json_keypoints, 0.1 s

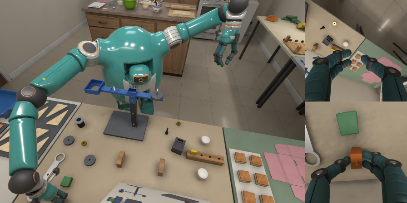R 531 -499 45, 1 0 -100, 54 84 1, 22, tips 0 -19 145, 12 20 146, -12 19 147. L 335 352 424, 21 1 -98, 0 100 1, 19, tips 0 19 145, 12 -18 147, -12 -17 146. Base. Camera 796 -199 805, -63 27 -73, 35 93 4
{"right": {"points": [530.1, -499.8, 164.6, 519.6, -517.0, 44.5, 542.3, -481.9, 44.7], "thumb": [0.0, -19.3, 145.4], "index": [11.5, 19.9, 146.3], "middle": [-11.5, 19.3, 146.6]}, "left": {"points": [309.9, 351.2, 541.5, 335.0, 371.7, 424.3, 334.9, 332.6, 424.0], "thumb": [0.0, 18.6, 145.4], "index": [11.5, -17.8, 146.9], "middle": [-11.5, -17.1, 146.3]}, "base": [0.0, 0.0, 0.000]}

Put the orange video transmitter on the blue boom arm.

{"right": {"points": [529.9, -499.8, 164.4, 523.6, -510.2, 44.3, 537.5, -488.6, 44.5], "thumb": [0.0, -17.6, 144.5], "index": [11.5, 16.1, 145.9], "middle": [-11.5, 15.7, 146.5]}, "left": {"points": [310.2, 351.1, 541.0, 334.9, 371.7, 423.7, 334.9, 332.6, 423.4], "thumb": [0.0, 18.7, 145.4], "index": [11.5, -18.2, 146.9], "middle": [-11.5, -16.9, 146.3]}}
